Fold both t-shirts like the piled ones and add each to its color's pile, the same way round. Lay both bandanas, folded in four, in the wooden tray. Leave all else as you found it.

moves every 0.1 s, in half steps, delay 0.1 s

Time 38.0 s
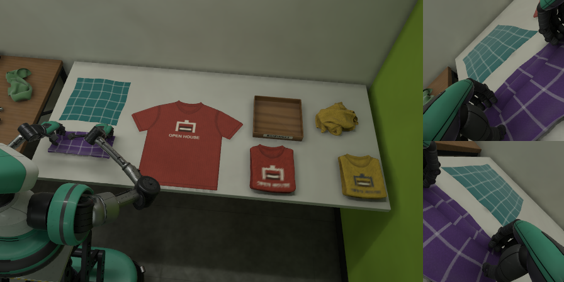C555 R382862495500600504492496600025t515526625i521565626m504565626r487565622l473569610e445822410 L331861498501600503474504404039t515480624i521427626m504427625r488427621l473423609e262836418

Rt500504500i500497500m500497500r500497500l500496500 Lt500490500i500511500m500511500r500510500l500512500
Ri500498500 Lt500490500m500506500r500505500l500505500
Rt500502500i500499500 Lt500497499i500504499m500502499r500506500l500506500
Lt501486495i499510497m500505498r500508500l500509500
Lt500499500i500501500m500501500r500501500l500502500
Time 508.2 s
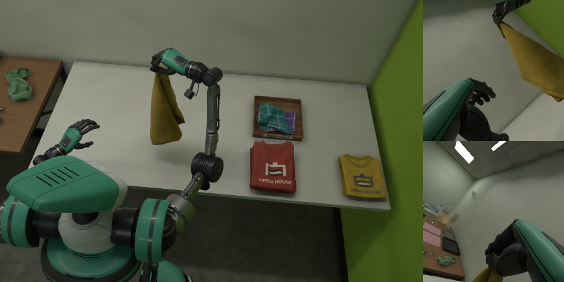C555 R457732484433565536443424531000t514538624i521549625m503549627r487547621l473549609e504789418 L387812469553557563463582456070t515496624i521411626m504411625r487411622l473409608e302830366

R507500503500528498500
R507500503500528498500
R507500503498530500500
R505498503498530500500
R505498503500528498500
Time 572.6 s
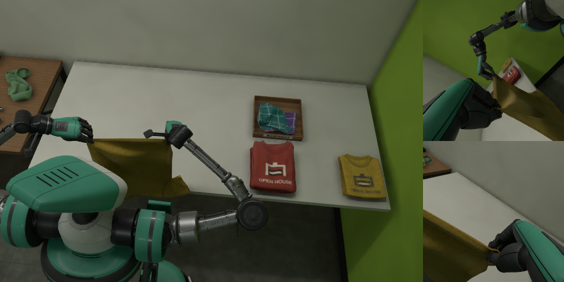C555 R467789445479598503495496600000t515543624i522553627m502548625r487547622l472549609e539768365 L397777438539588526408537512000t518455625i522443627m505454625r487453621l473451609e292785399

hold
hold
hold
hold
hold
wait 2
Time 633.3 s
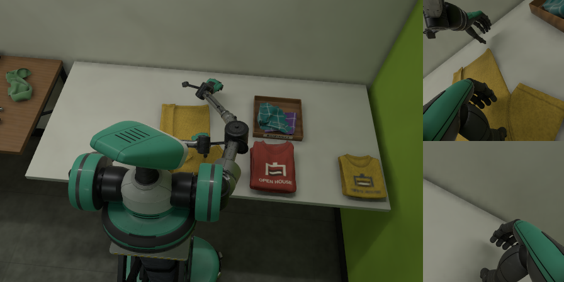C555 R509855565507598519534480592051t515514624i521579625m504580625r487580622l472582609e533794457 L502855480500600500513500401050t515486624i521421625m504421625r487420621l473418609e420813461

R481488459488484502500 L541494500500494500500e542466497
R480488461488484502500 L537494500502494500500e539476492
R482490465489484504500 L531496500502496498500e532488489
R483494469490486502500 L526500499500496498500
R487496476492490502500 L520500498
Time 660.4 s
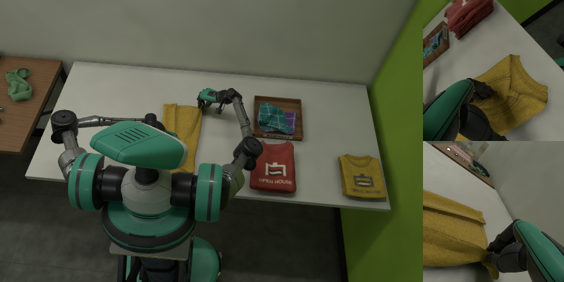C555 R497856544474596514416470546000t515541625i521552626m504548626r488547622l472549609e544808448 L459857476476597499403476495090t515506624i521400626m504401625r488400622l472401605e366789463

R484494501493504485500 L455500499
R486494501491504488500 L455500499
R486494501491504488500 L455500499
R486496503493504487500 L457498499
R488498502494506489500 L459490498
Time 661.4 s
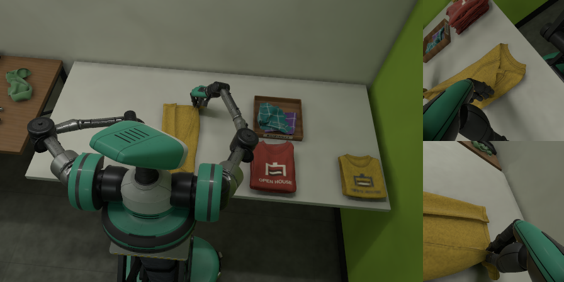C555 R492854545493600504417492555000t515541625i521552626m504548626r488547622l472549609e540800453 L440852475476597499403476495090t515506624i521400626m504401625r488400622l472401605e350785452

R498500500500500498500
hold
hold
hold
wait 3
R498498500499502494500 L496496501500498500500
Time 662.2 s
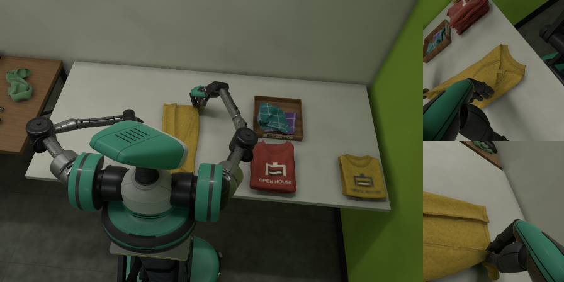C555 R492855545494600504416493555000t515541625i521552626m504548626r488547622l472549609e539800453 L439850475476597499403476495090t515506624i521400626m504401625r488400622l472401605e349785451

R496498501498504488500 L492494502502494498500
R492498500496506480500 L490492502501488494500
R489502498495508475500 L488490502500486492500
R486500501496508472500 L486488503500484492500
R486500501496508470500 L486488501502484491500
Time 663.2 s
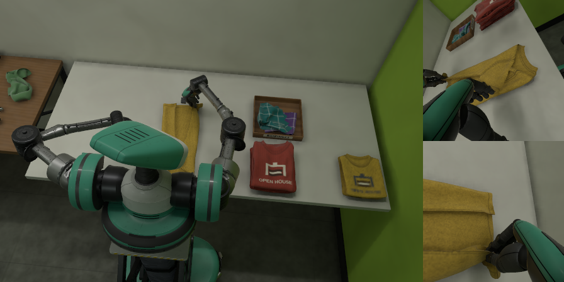C555 R488855545533594497428528564000t515541625i521552626m504548626r488547622l472549609e528791459 L434846476489599497405489472090t515506624i521400626m504401625r488400622l472401605e340784441

R484506501502508471500 L482484500504480489500
R482508500504510473500 L481484498504480489500
R482510500504510473500 L481484498506480489500
R484512499504510473500 L483484495506482489500
R482512500504510473500 L483484497506482489500
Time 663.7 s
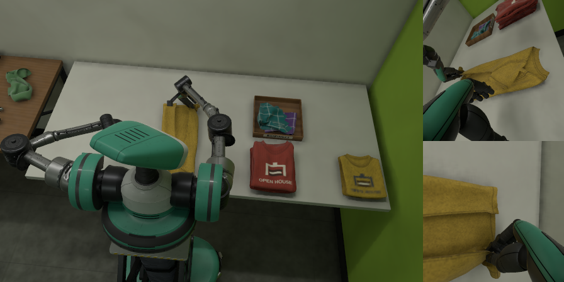C555 R485857546555583495443542570000t515541625i521553626m504548626r488547622l472549609e516790461 L430842476499600500411499455090t515506624i521400626m504401625r488400622l472401605e334783430

R484514499505510474500 L483486497506484491500
R484514499506508478500e435522493 L485486495504486491500
R489510498505506483500e451522492 L489490496505488493500
R493508497503504487500 L493492497503492495500
R498504500
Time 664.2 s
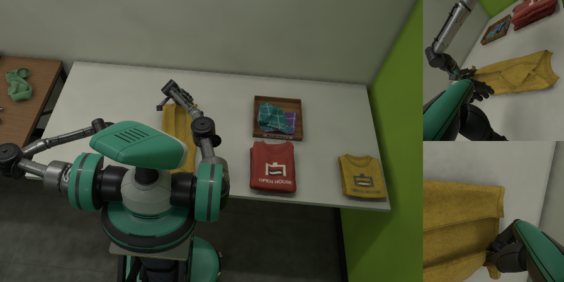C555 R482860546569572493457549576000t515542625i521553626m504548626r488547622l472549609e500793460 L426838475507600505418508444090t515506624i521400626m504401625r488400622l472401605e330782420

hold
R500500500500500500500
hold
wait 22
Rt504533482i498480491m500492494r500504500l499503500
Rt502510494i499498498m499507498r499514501l498511501
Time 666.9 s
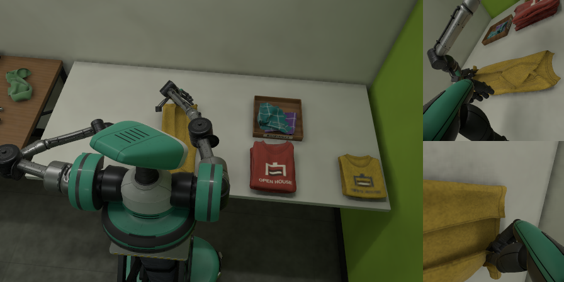C555 R482860546571571494458549576000t515542625i521553626m504548626r488547622l472549609e498794460 L426838475507600505418509444090t515506624i521400626m504401625r488400622l472401605e329783419

Rt500485499i500515499m500518499r499522501l499523501
Rt500478501i500518500m500521500r500523501l500519500
Rt500475501i500519498m501519500r501512499
Rt500488500i500509499m501509500r501505499l502506499
Rt500497500i500502500m501502500
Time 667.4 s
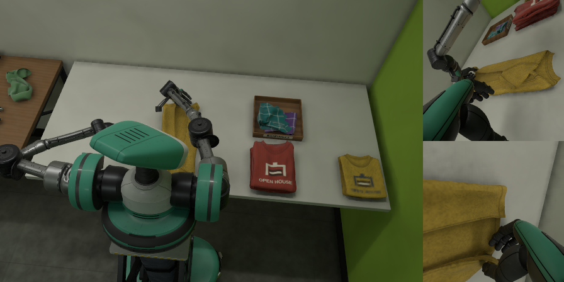C555 R482860546571571494458549576037t515521624i521573625m503572625r487572622l471572610e498794460 L426838475507600505418509444090t515506624i521400626m504401625r488400622l472401605e329783419

Rt500501500
hold
Rt500501500i500499500
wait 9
R500484498499500506500t500496500i500504500m500504500r500505500l500504500
R498470498499498515500t500490500i500510500m500510500r500510500l500508500
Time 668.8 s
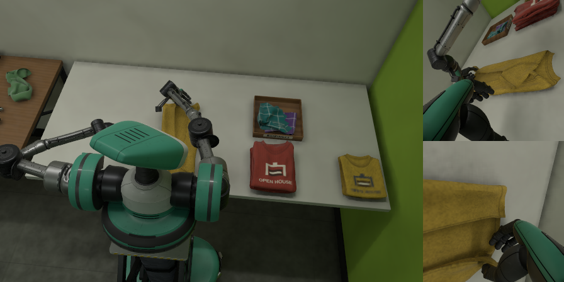C555 R482860546570571494458549576037t515521624i521573626m504572625r488573622l473575609e498794460 L426838475507600505418509444090t515506624i521400626m504401625r488400622l472401605e329783419

R502458498499496525500t500486500i500514500m500514500r500513500l500512500
R504458497498494531500r500510500
R510468500501496535500
R511480502501498535500l500503500
R515490505501498535500
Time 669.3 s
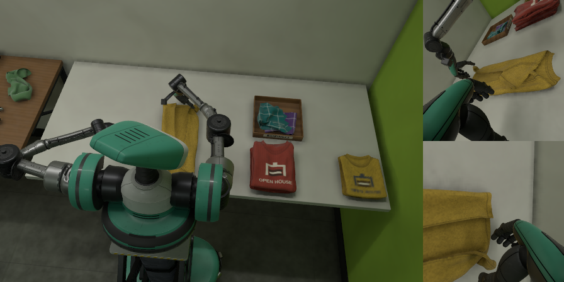C555 R482852545552585496445537575065t515507624i521587626m504587625r488587622l473588609e514790461 L426838475507600505418509444090t515506624i521400626m504401625r488400622l472401605e329783419

R518492508501496536500
R522494510501496536500
R524494509503496534500
R524496509505496534500
R526496509505494534500
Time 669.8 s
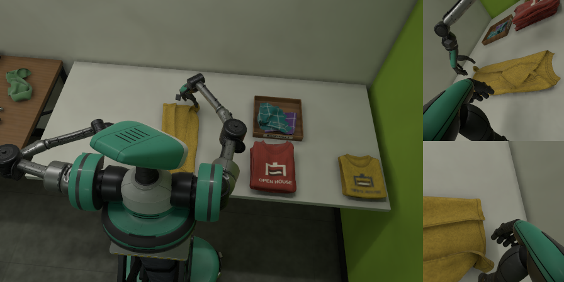C555 R485851547524597499434517573066t515506624i521587626m504587625r488587622l473588610e529794459 L426838475507600505418509444090t515506624i521400626m504401625r488400622l472401605e329783419

R526498509505492534500
R524498509509492533500
R524498507513490532500
R524500505515490532500
R523506503516488529500
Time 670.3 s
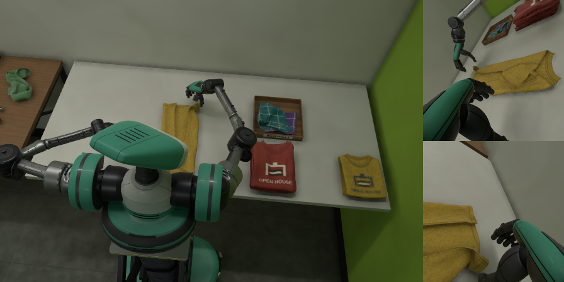C555 R491850550496600507427492568066t515506624i521587626m504587625r488587622l473588610e538800454 L426838475507600505418509444090t515506624i521400626m504401625r488400622l472401605e329783419

R521516502518490527500e522534477
R516526501519490523500
R512530500517492521500
R510528498513494516500
R508522498508496511500
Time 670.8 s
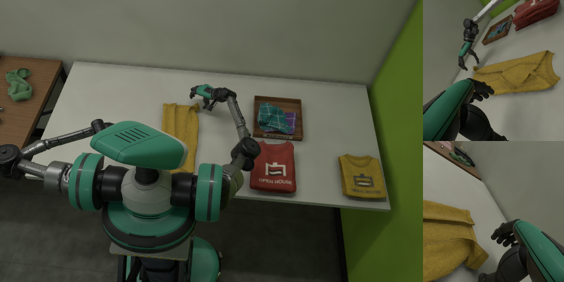C555 R494855551474594520426467558066t515506624i521587626m504587625r488587622l473588610e542809448 L426838475507600505418509444090t515506624i521400626m504401625r488400622l472401605e329783419

R504512499505498505500
hold
hold
R492504502
R483508506
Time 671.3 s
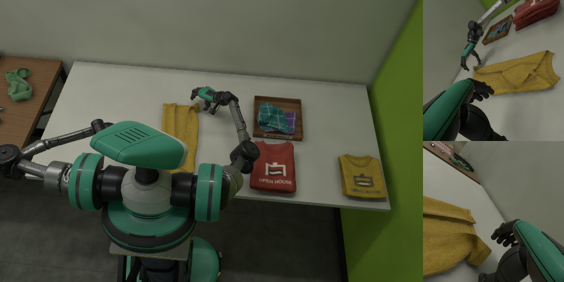C555 R495857551471593523426463556066t515506624i521587626m504587625r488587622l473588610e542813447 L426838475507600505418509444090t515506624i521400626m504401625r488400622l472401605e329783419

R469510509
R462506512
R456502513
R456498513500500500500
R455496511
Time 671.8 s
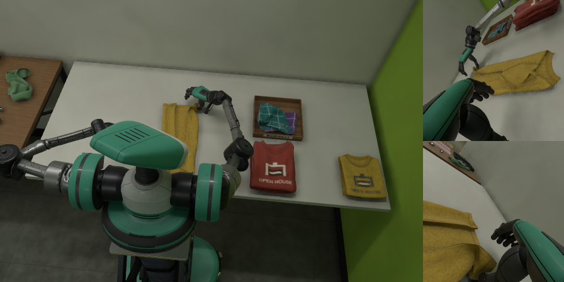C555 R486859554471593523426463556066t515506624i521587626m504587625r488587622l473588610e536813450 L426838475507600505418509444090t515506624i521400626m504401625r488400622l472401605e329783419

R455496511
R456498513
R454498516500500500500
R454498516
R456500515497504496500
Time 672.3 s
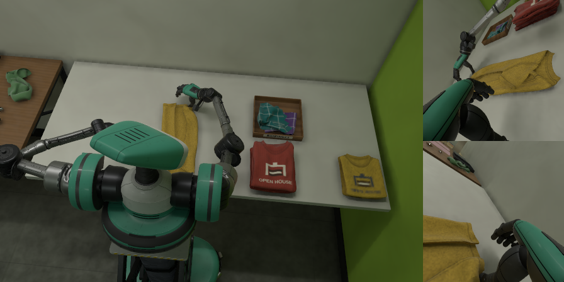C555 R475858557470593523426463556066t515506624i521587626m504587625r488587622l473588610e526811454 L426838475507600505418509444090t515506624i521400626m504401625r488400622l472401605e329783419

R459500517494510491500
R465498518489516488500
R479480515489522488500
R492464510492522489500e522474506
R499458504494520493500e533474503
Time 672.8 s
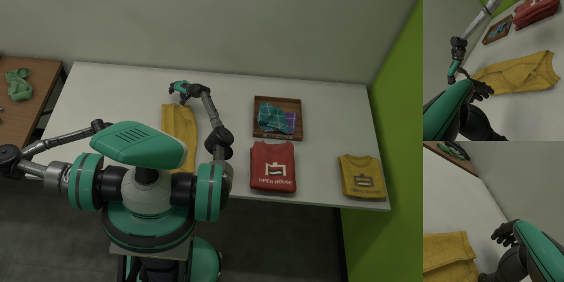C555 R467856561480596519432472567066t515506624i521587626m504587625r488587622l473588610e516805458 L426838475507600505418509444090t515506624i521400626m504401625r488400622l472401605e329783419

R500462500497514496500
R500470500498510498500
R500480500500508498500
hold
R500496500
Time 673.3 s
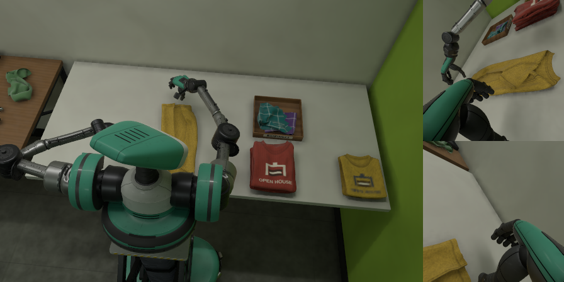C555 R467849561485597519438476575066t515506624i521587626m504587625r488587622l473588610e522800459 L426838475507600505418509444090t515506624i521400626m504401625r488400622l472401605e329783419

hold
hold
hold
B494499500
B484497500
B472496500
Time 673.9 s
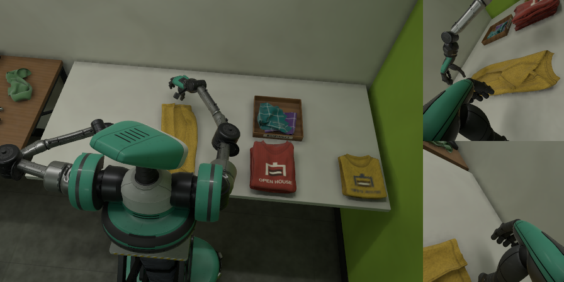C555 R467850561485597519438476575066t515506624i521587626m504587625r488587622l473588610e522800458 L426839475507600504418509444090t515506624i521400626m504401625r488400622l472401605e329783418

B461494499
B451492499
R501496494500500500500 B443491499
B437490500
B432489499
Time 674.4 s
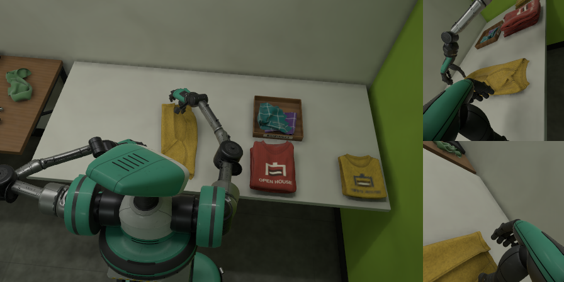C555 R469849537485597519438476575066t515506624i521587626m504587625r488587622l473588610e524800437 L428838451507600505418509444090t515506624i521400626m504401625r488400622l472401605e331783397

B430489499
B431490499
B434490500
B438490499
B445491499
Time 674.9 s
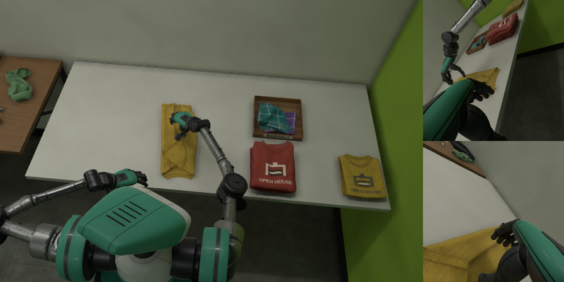C555 R471849501485597519439476575066t515506624i521587626m504587625r488587622l473588610e526800402 L430838416507600505418509444090t515506624i521400626m504401625r488400622l472401605e333783363

B454492499
B465494500
B476496500
B488499500
hold
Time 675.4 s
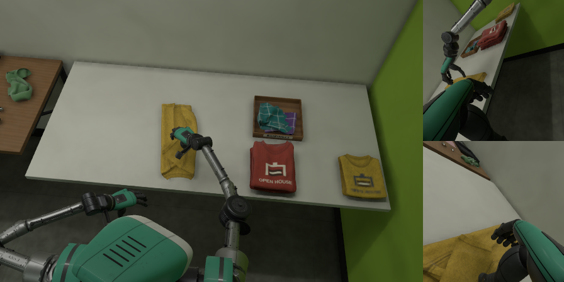C555 R473848482485597519439476575066t515506624i521587626m504587625r488587622l473588610e528800380 L432838396507600505418509444090t515506624i521400626m504401625r488400622l472401605e335783341

hold
hold
hold
hold
hold
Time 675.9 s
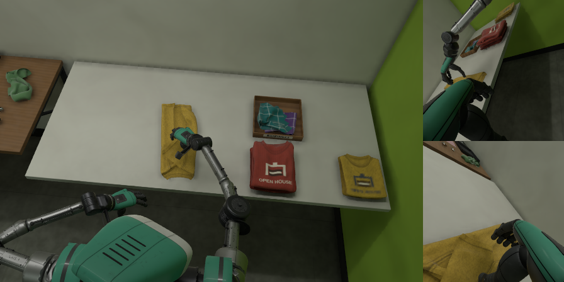C555 R473849482485597519439476575066t515506624i521587626m504587625r488587622l473588610e528800379 L432838396507600505418509444090t515506624i521400626m504401625r488400622l472401605e335783340

hold
R500496500502504502500t500503500m500498500r500499500l500501500 L498500519503496495500t500502500i500498500m500498500r500498500l500498499
R501488496505510503500t500506500i500494500m500493500r500493500l500495500 L495500536506492491500i500497500m500497500r500497500l500497498
R502482489507516505500t500506500i500489500m500490500r500490500l500491500 L493500557511488485500t500502500
R501482485509520506500t500505500m500495500r500495500 L492500569516484480500
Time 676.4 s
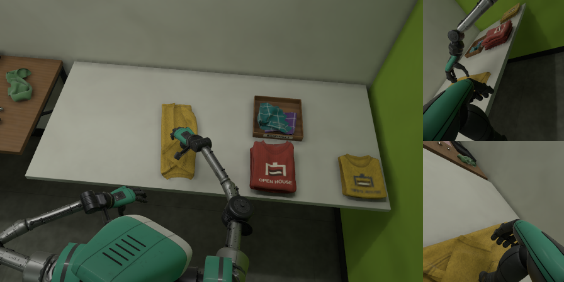C555 R473848482484596522442473577058t515510624i521584626m504582625r488583622l473584610e530800379 L431838402511599508420514442095t515508624i521398625m504398625r488398622l473400605e335783340

R500484482512522508500t500505500i500496500m500496500r500496500l499498499 L493500575518482478500
R497488478512524508500i500499500l499499500 L495500573518480478500
R497492476512524508500t500500501i500499500m500499500 L498500568520480479500
R497494476514524507500t500506500i500496500m500498500l500499500 L501500563520480479500
R499496476514524507500t500502500i500499500m500499500 L501500555523480481500
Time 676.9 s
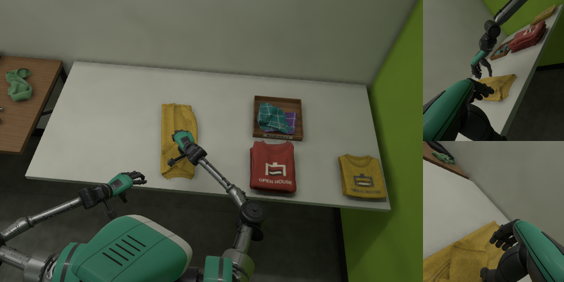C555 R473844477484592535460462583047t515515625i521576626m504577625r488577622l472579610e542801375 L431838420526593526435537434095t515509624i521399626m504398625r488397622l473401605e335785343

R499498474513524505500i500501500 L502502549523480481500
R499500474515524505500 L503504542523480483500
R498502472515524503500 L505504536523480483500
R504506469515524503500 L509512533523480483500
R509510465517524503500 L516524529523480485500
